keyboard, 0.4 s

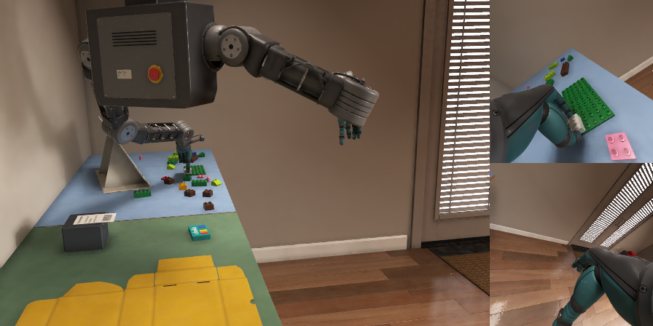R 345 313 1621, 0 100 0, 46 0 89, 96, tips 15 -12 123, 21 106 124, 4 106 125, -13 107 122. L -275 524 2094, 1 100 2, 18 2 -98, 15, tips 15 -26 124, 16 -67 125, 6 -45 63, -10 -42 56. Base. Camera 1334, -1 23 97, 100 3 0

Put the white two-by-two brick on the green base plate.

L> a1 f10 s4 x15 thumb 4 -24 -12 index 4 23 -13 middle 0 0 1 ring 0 -2 0
